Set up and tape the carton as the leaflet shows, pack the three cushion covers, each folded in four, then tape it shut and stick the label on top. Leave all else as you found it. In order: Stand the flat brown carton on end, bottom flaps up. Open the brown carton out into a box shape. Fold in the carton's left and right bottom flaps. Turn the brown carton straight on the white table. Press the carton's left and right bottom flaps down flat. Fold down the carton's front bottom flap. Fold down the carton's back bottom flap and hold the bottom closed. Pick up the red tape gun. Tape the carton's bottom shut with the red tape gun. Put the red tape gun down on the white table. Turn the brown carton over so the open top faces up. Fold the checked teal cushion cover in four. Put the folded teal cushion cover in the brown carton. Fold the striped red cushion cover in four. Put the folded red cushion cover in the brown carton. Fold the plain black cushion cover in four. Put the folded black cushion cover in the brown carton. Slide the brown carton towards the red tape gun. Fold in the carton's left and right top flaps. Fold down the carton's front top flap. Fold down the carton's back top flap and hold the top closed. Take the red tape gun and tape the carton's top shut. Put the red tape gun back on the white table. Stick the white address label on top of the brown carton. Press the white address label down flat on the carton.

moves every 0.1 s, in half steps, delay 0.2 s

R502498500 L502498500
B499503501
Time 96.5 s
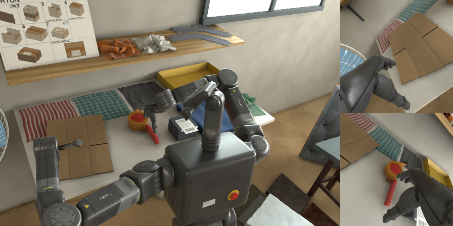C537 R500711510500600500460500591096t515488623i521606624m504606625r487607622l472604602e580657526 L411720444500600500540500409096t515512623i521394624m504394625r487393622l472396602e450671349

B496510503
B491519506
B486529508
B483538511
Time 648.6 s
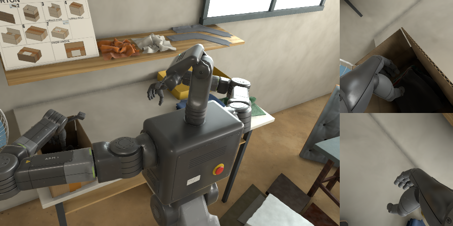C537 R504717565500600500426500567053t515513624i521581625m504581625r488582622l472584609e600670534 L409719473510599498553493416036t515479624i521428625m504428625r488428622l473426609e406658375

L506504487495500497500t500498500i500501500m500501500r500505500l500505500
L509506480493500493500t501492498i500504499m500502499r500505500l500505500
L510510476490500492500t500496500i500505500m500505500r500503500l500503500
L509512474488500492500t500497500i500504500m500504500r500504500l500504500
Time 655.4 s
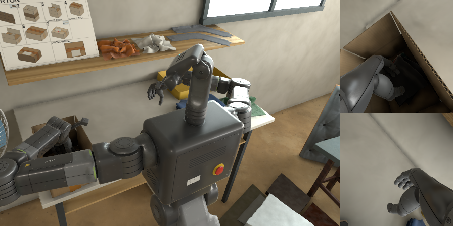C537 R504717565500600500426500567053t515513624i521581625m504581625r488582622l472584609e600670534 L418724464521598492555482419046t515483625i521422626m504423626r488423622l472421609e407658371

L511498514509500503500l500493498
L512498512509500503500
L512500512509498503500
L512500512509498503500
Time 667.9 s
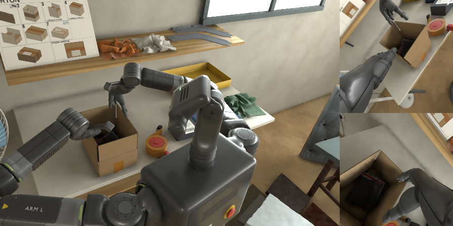C537 R464689501509599490434514574096t515487623i521601626m504606625r487607621l472604602e553656497 L446686432501600493513493401029t555396574i526359600m504347602r483355598l460379588e408649344

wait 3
Li500500499
hold
Li500500499
Li501496495
hold
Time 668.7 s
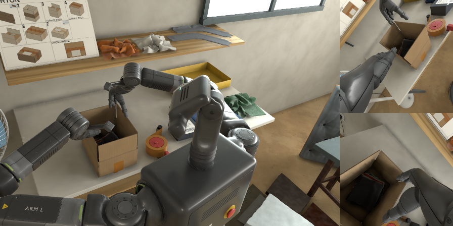C537 R464689501509599490434514574096t515487623i521601626m504606625r487607621l472604602e553656497 L446686432501600493513493401028t555396574i526361602m504347602r483355598l460379588e408649344

hold
Li500496495
hold
hold
hold
Ll500498497
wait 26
R497498507 L509500496498506502500
R488498514500502500500 L517504491497512507500
R480498524498504498500 L528510487496520511500i500500499
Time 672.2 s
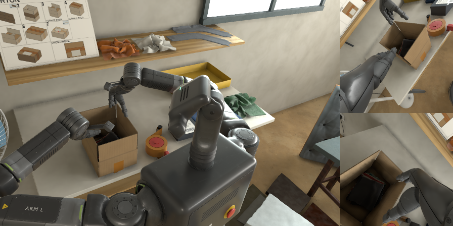C537 R463689502509599490434514574096t515487623i521601626m504606625r487607621l472604602e553656497 L446686432501600493512493401029t555396574i526359600m504347602r483355598l461378587e408649345

R473498529498504498500 L536516487496526513500
R467498532498506498500 L543522490496528513500i500500499
R464498535498506498500 L550530493496526513500i501496495
R461498533 L551538503496520511500l499498497
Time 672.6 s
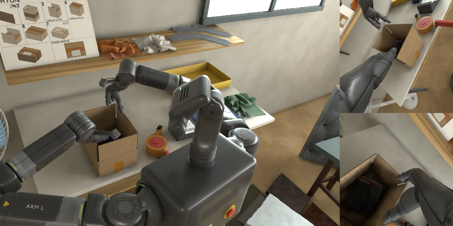C537 R459689507510599488436516575096t515487623i521601626m504606625r487607621l472604602e548655496 L451689430492599491498491400027t555396574i526361603m504347602r483355598l461378587e408649346

R463502531500502500500 L551546513497516507500
R466512524500502500500 L549548522i500496495
R468526516 L543548525
R479544508 L536546528500500500500
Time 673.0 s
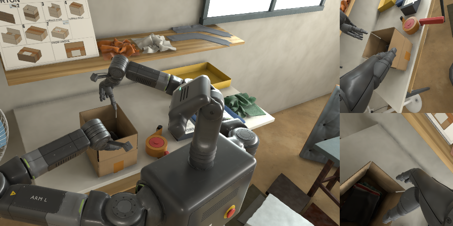C537 R449690514511598486438518577096t515487623i521601626m504606625r487607621l472604602e536654490 L463699432484598490485488402028t555396574i527360601m504347602r483355598l460379587e409653359

R491556504 L527540528e510518545
R498552500 L516526521
R502538498 L507512515
R503518495
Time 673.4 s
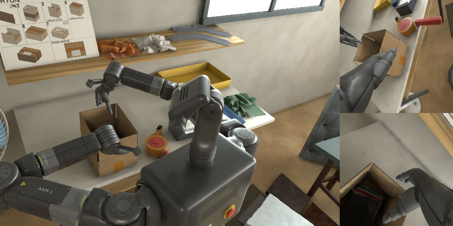C537 R446701516511598486438518577096t515487623i521601626m504606625r487607621l472604602e533659489 L468708437484598490484487402029t555396574i526359600m504347602r483355598l460379587e411657368

hold
hold
L502498500
R502498500
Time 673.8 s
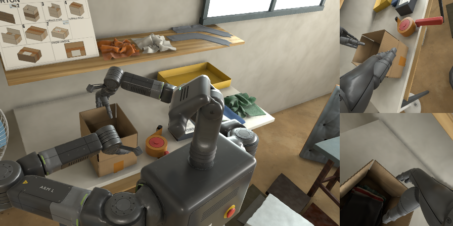C537 R446703515511598487438517577096t515487623i521601626m504606625r487607621l472604602e534660489 L468708438484598490484488402029t555396574i526359600m504347602r483355598l460379587e411657369

hold
L500498500
hold
hold
Lr499499499
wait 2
Lr498499499
hold
Lr498499498
Lr499499498
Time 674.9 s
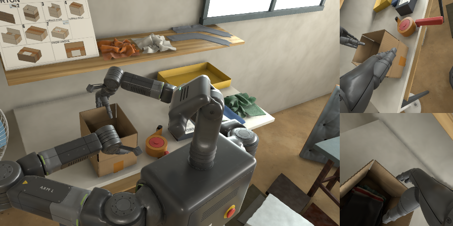C537 R446703515511598486438517577096t515487623i521601626m504606625r487607621l472604602e534660489 L468708438484598490484488402029t555396574i526359600m504347602r482355598l460378587e411657369

hold
R507496493 L499496506r500500499
R512492486498500498500e507492505 L494494513
R515492481i500505498 L491492518r499500500
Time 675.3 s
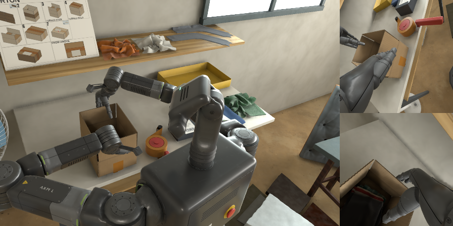C537 R446703515511598487438517577096t515487623i521601626m504606625r487607621l472604602e534660489 L468708438484598490484488402029t555396574i526359600m504347602r482355597l460378587e411657369

R515494479498500498500i500505498 L489494520r499500500
R514498477497500496500i501506498 L489496520498500500500r499500500
R514498477 L491498520496500501500
R514500477498500498500 L491500520494498501500
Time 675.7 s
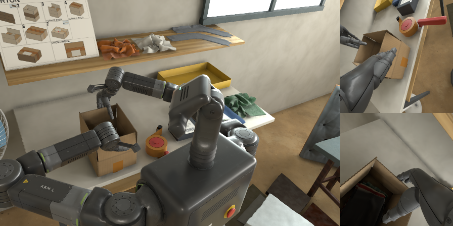C537 R448703512512598485439519577096t515488623i521603625m504606625r487607621l472604602e536660490 L466708442484598490484487402029t555396574i526359600m504347602r483357599l460378587e411657370

R514502477496500499500 L489500520492498501500r498498498
R514502477i500498501 L491500520492500501500r498497498
R514504477498498498500i500496501 L491500518492500501500i500500499r497497497
R511504482i500495502m501496501 L494500511492500501500r497496495
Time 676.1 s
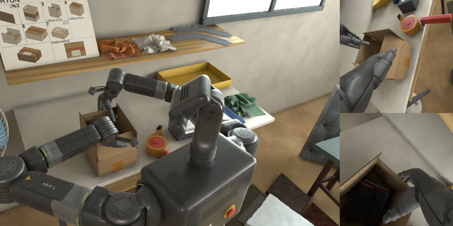C537 R451703507513598484439521577096t515487623i521610622m504609625r487607621l472604602e538660491 L464708446484598486485483403029t555396574i526359600m504347602r483358600l460378586e412656373

Rm501495501 Li500500499r497495494l500499498
Ri501494502m501494501 Li501496495r497494493
Ri501493502 Lr498494494l500498497
Ri501494502m501494501 Ll500498497
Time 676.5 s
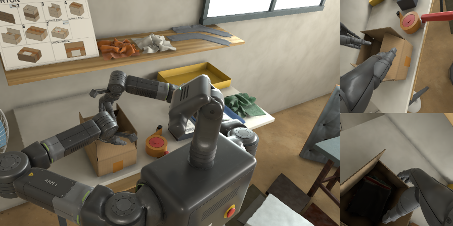C537 R452704505514598483439522576096t515487623i521610623m504609625r487607621l472604602e540661492 L462708448483597482484479403027t555396574i526362603m504347602r483357599l460378587e413655376

Ri500494502 Li500496495
Rm500496501 Lr498497496
Ri500495502
Ri500495502
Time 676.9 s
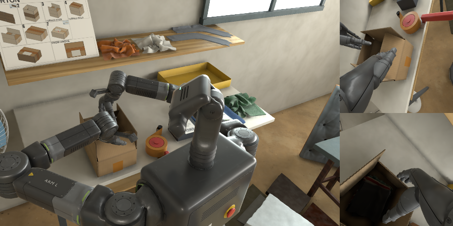C537 R452704505514598483439522576096t515488623i521606624m504606625r487607621l472604602e540661492 L462708448483597482484479403028t555396574i526360601m505347602r482353595l461379588e413655376

Rm500497501
hold
Lr498499498
R503500495m500499500 L500500502
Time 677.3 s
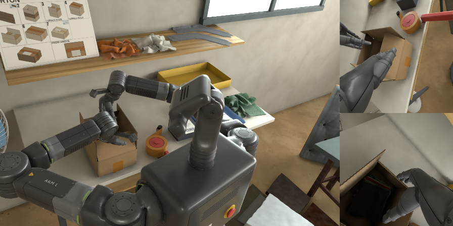C537 R452704504514598483439522576096t515488623i521605624m504605626r487607621l472604602e540661492 L462708448483597482484479403029t555396574i526359600m504347602r482352594l461379588e413655376

R506504491 L497502507496498499500
R511510484 L494504511492498499500r498501500
R513514481 L494506513490500502500r498501501
R513516481m501499500 L494508513490500502500
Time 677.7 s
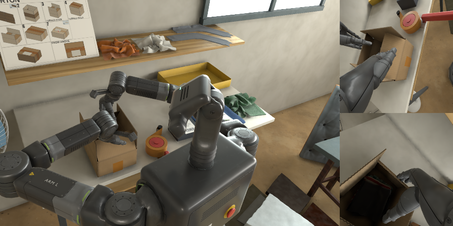C537 R453704503514598483439522576096t515488623i521605624m504605626r487607621l472604602e540662492 L462708449483597480485478404029t555396574i526359600m505347602r482353594l461379588e413655376

R511516484 L494508511490500500500m499500500r500501502
R509516484 L496508511490500500500r502502502
R509518484i500497501m500499500 L497510509490500502500
R508520486500500502500m500499500 L497510507490498502500l499498497
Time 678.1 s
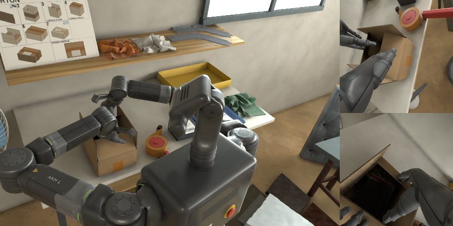C537 R455707500514598483439522576096t515488623i521605624m504606625r487607621l472604602e542664493 L460709452483595475484472405029t555396574i526359600m505347602r481354596l461379587e415655380

R508522488505500505500m500499500e513508506 L498510502
R508522490509500506500m500501500 L500510502494500501500
R507520493510500508500i501499500m500501500 L500510500494500501500
R505518495510500508500 Lm501501502
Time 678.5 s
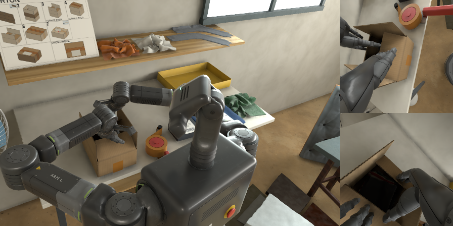C537 R456711498511598486438517577096t515488623i521604625m504605625r487607621l472604602e545666494 L459711454482594471485468406029t555396574i526359600m504346601r482355597l460379588e416656383

R504512497i501500500 L502506498
Ri501502499 L502504498496500499500
Ri501503499 Lm502503503
Ri500504499 Lm502503504
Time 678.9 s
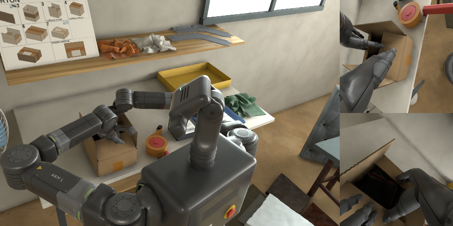C537 R457714498506600492438510578096t515488623i521602625m504606625r487607621l472604602e548668495 L459712454482594470485467407029t555396574i526359600m503345601r482355597l460379588e416656383

Lm502502502
Ri500504499 Lm501502502
Lm501503503
R502506498502500500500 Lm501502501
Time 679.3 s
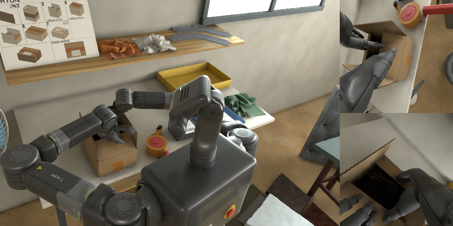C537 R457714497506600492438510578096t515488623i521606624m504606625r487607621l472604602e548668495 L459711454483594470485467407029t555396574i526359600m504346601r482355597l460379588e416656383

R504508497502500502500i500501500 Lm501502502
R504512497502498502500i500501500
R504512497502500502500 Lm500503503
R504512497502500502500i500499500 Lm500502503
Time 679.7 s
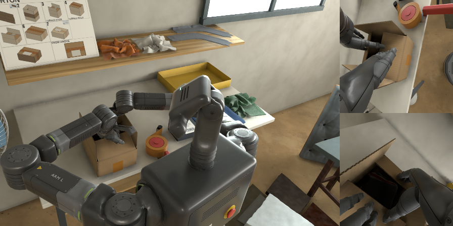C537 R457715497505600494438508578096t515488623i521607624m504607625r487607621l472604602e548668495 L459711454483594470485467407029t555396574i526359600m505346601r482355597l460379588e416656383

R504512497502500502500m500499501 Lm500502503
R502512498t500502501
Li500500499
Lm500501500
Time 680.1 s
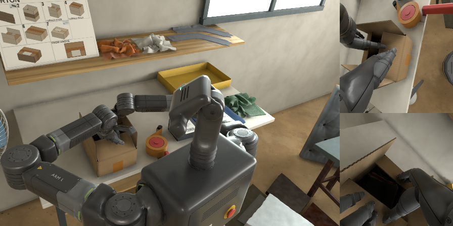C537 R457716497503600496437505578096t515486622i521604625m504606625r487607621l472604602e549670495 L459712454483593469485466407028t555396574i526359600m505348603r482355597l460379587e417656384

Ri500503499 Li500500499
Rt500503501 L502498498i501496495m500500499
R504508499500500500500i500503499 L506490489m500499499
Rt501504501i500503499 L514480477504500499500m499498499e494484487
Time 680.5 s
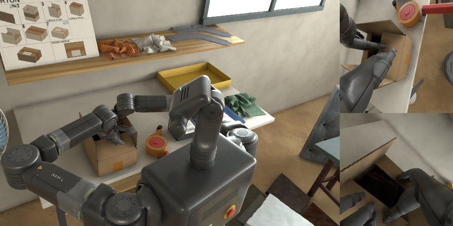C537 R457716497503600496437505578096t515486622i521604625m504607625r487607621l472604602e549670495 L459712454483593468485466407026t555396574i526362603m505349603r482355597l460379587e417656384

R504512497502500502500i500501499 L522468464508498497500i500496495
R504514497i500499500 L525460449511498496500
R504518497502502502500 L517464436519500492500
R502520500 L499472429523502492500
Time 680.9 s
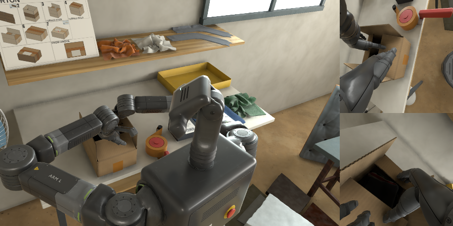C537 R457717497502600497437503578096t515488623i521606624m504607625r487607621l472604602e550671495 L463706447484595473485471406029t555396574i526359601m504346602r482355597l460378587e414653378

R502522500502504500500 L481482430525504489500
R502520500 L468488435526504489500
R504518499502504500500m499499500 L460494446526504489500
R504516501 L454498462525504489500
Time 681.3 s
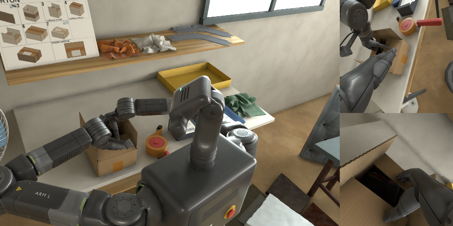C537 R457720497501600498439502579096t514489623i521606624m504606626r487607621l472604602e550672494 L460702433491599492482490402029t555396574i526359600m504347602r482355597l460378587e408656354

R506516501500504500500t503500500m499500500 L447504475523506490500
R507514503500504502500 L441506486523510490500
R505512503t503500500 L438510495524512487500l500498497
R505512503t503501500 L440512503524512487500
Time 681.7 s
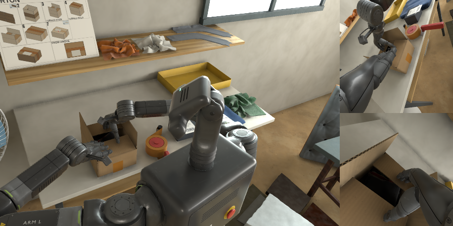C537 R457721496500600499440501580096t514490623i521606624m505606625r487607621l472604602e550673494 L451703428498600508478507403029t555396574i526359600m504347602r482355597l460378587e409659334

R504512501 L448514514523512490500
R505512503500504500500t503502500 L455514522523512490500
R505512503 L465512531525512489500e502510498
R505512503m498499500 L470512536525512491500
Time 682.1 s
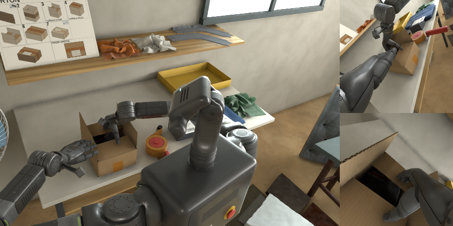C537 R457722496500600500440500580096t515490623i521606624m504607625r487607621l472604602e550674494 L439705430508597525470526408029t555396574i526359600m504347602r482355597l461378587e413661321

R503510504 L475514543525512491500
R503512504500504498500m498499501 L476514549525512491500
Rt503501501 L477512553525512491500
R502510502m499499501 L476514557525514489500
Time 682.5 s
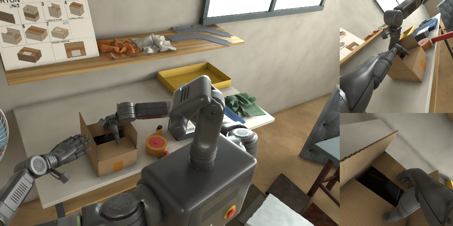C537 R457723497500600500442500581096t515490623i521606624m504607625r487607621l472604602e550674494 L432708440519589542465546419029t555396574i526359600m504347602r482355597l461378587e412668325

L478516559523514490500
R504510501500502500500t504502500 L479514561523514490500
L481514564523514490500
L482514566522514488500e526572585
